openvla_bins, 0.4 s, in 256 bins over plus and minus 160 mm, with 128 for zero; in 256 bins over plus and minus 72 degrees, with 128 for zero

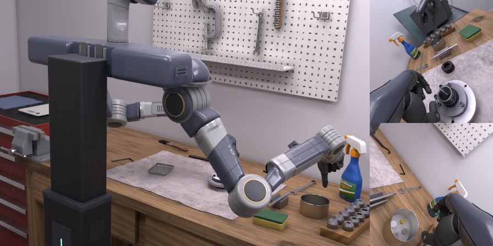R 444 176 1519, 14 87 47, 27 -48 83, 23, tips 15 21 124, 15 73 126, 6 44 74, -10 40 66, -21 40 60. L 150 150 1774, 6 98 21, -93 -2 37, 8, tips 18 -31 107, 18 -64 108, 7 -44 71, -10 -41 64, -22 -39 57. Base. Camera 677, 4 -97 -26

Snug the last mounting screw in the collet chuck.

151 155 66 109 123 123 61 128 128 128 128 128 128 128 128 128 128 128 128 128 128 128 120 125 120 131 75 115 21 128 128 128 128 128 128 128 128 129 128 128 129 128 128 129 128 128 128
